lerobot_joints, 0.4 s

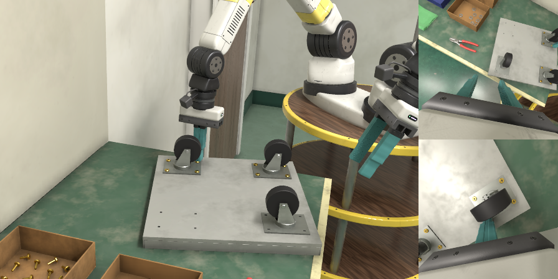R joints -15 45 -6 102 -6 32 -26, 609 -47 49, 5 3 -100, 66 -75 0, 0. L joints 98 43 83 108 -41 51 -33, 516 435 229, 36 -20 -91, -48 -88 0, 56. Camera 1245 1062 655, -47 -79 -40, -87 49 6
{"right_j1.pos": -15.3, "right_j2.pos": 45.1, "right_j3.pos": -6.4, "right_j4.pos": 102.2, "right_j5.pos": -5.7, "right_j6.pos": 31.7, "right_j7.pos": -25.9, "right_grip.pos": 0, "left_j1.pos": 97.8, "left_j2.pos": 42.7, "left_j3.pos": 82.9, "left_j4.pos": 108.1, "left_j5.pos": -41.3, "left_j6.pos": 50.9, "left_j7.pos": -32.6, "left_grip.pos": 51}

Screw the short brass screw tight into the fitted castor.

{"right_j1.pos": -22.8, "right_j2.pos": 45.6, "right_j3.pos": -14.9, "right_j4.pos": 102.9, "right_j5.pos": 3.1, "right_j6.pos": 31.1, "right_j7.pos": -2.3, "right_grip.pos": 15, "left_j1.pos": 97.9, "left_j2.pos": 42.6, "left_j3.pos": 83.0, "left_j4.pos": 108.2, "left_j5.pos": -41.3, "left_j6.pos": 50.9, "left_j7.pos": -32.6, "left_grip.pos": 51}
